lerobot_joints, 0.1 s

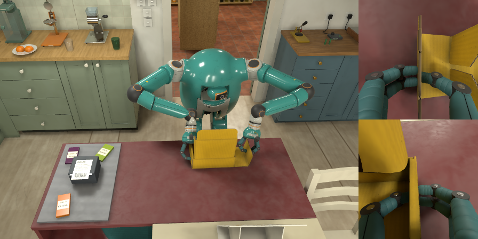R joints 100 66 -90 127 -144 74 8, 547 -167 21, 71 -2 -70, -1 -100 2, 4, tips 0 -14 129, 12 6 130, -12 7 130. L joints 94 66 -72 117 -105 70 -15, 503 128 19, 30 -17 -94, -4 -98 17, 0, tips 0 8 129, 12 -8 130, -12 -7 131. Torso joints 434. Base. Camera 1515 -277 1113, -76 4 -64, 5 100 0
{"right_j1.pos": 99.6, "right_j2.pos": 66.1, "right_j3.pos": -90.3, "right_j4.pos": 126.6, "right_j5.pos": -144.5, "right_j6.pos": 73.7, "right_j7.pos": 8.3, "right_grip.pos": 3, "right_thumb_x.pos": 0.0, "right_thumb_y.pos": -14.4, "right_thumb_z.pos": 129.5, "right_index_x.pos": 11.5, "right_index_y.pos": 6.4, "right_index_z.pos": 129.9, "right_middle_x.pos": -11.5, "right_middle_y.pos": 6.5, "right_middle_z.pos": 129.9, "left_j1.pos": 93.6, "left_j2.pos": 65.6, "left_j3.pos": -72.1, "left_j4.pos": 117.2, "left_j5.pos": -105.4, "left_j6.pos": 70.2, "left_j7.pos": -14.9, "left_grip.pos": 0, "left_thumb_x.pos": 0.0, "left_thumb_y.pos": 8.0, "left_thumb_z.pos": 128.6, "left_index_x.pos": 11.5, "left_index_y.pos": -7.7, "left_index_z.pos": 129.5, "left_middle_x.pos": -11.5, "left_middle_y.pos": -6.6, "left_middle_z.pos": 130.6, "t1.pos": 434.2, "forward.pos": 0.0, "left.pos": 0.0, "turn_left.pos": 0.0}

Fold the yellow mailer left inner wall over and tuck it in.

{"right_j1.pos": 98.9, "right_j2.pos": 65.3, "right_j3.pos": -90.8, "right_j4.pos": 126.8, "right_j5.pos": -146.9, "right_j6.pos": 74.9, "right_j7.pos": 9.7, "right_grip.pos": 0, "right_thumb_x.pos": 0.0, "right_thumb_y.pos": 2.7, "right_thumb_z.pos": 118.4, "right_index_x.pos": 11.5, "right_index_y.pos": -7.8, "right_index_z.pos": 120.6, "right_middle_x.pos": -11.5, "right_middle_y.pos": -7.7, "right_middle_z.pos": 120.6, "left_j1.pos": 94.6, "left_j2.pos": 65.4, "left_j3.pos": -71.5, "left_j4.pos": 117.0, "left_j5.pos": -104.3, "left_j6.pos": 71.1, "left_j7.pos": -14.9, "left_grip.pos": 0, "left_thumb_x.pos": 0.0, "left_thumb_y.pos": -7.0, "left_thumb_z.pos": 117.6, "left_index_x.pos": 11.5, "left_index_y.pos": 5.3, "left_index_z.pos": 122.5, "left_middle_x.pos": -11.5, "left_middle_y.pos": 9.8, "left_middle_z.pos": 120.1, "t1.pos": 433.9, "forward.pos": 0.1, "left.pos": 0.0, "turn_left.pos": 0.0}
